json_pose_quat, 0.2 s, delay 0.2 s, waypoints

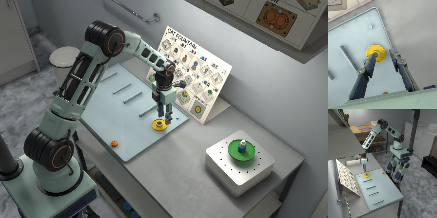R 555 78 83, 0 0 -100, -14 -99 0, 44. Base. Camera -137 -694 1205, 46 52 -72, 74 -67 -1
{"arm": {"position": [0.555, 0.078, 0.083], "rotation": [0.001, 0.998, -0.069, 0.001], "gripper": 0.044}, "base": [0.000, 0.000, 0.000]}

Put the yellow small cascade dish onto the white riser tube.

{"arm": {"position": [0.549, 0.108, 0.064], "rotation": [-0.001, 0.998, -0.069, 0.001]}}
